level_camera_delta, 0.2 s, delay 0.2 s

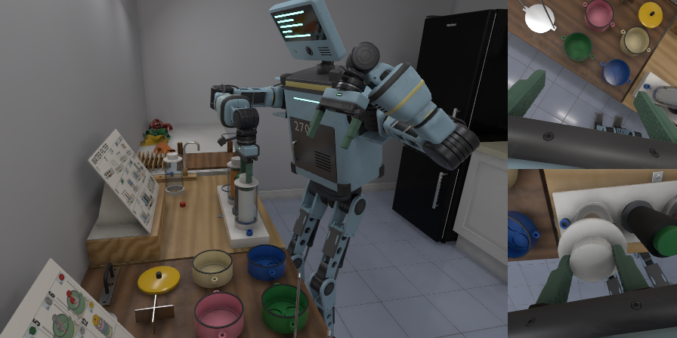R -21 417 1091, 1 100 -1, -34 1 94, 49. L 189 199 799, -38 90 -23, -53 -1 85, 110. Base. Camera 654, 0 33 94, 100 -1 0

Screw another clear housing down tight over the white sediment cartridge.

R500500499500593500494 L500500500 B500500500
